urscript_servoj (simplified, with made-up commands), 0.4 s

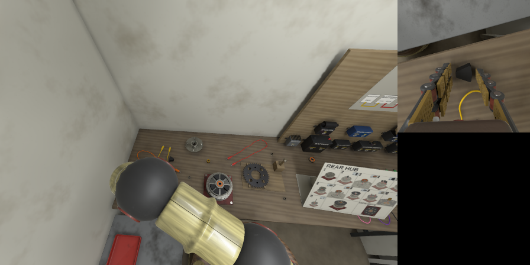R joints -80 31 33 90 0 25 -104, 123 546 36, 0 0 -100, -7 100 0, 43. Torso joints 293. Base. Camera 40 225 972, 53 19 -82, 35 -94 0
servoj([-1.4028, 0.5477, 0.5783, 1.5773, -0.0021, 0.4373, -1.8091])
rq_move(172)
set_torso([0.293])
set_base([0.000, 0.000, 0.0000])

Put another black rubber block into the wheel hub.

servoj([-1.4021, 0.5493, 0.5785, 1.5763, 0.0008, 0.4379, -1.8125])
rq_move(249)
set_base([0.000, 0.000, 0.0002])
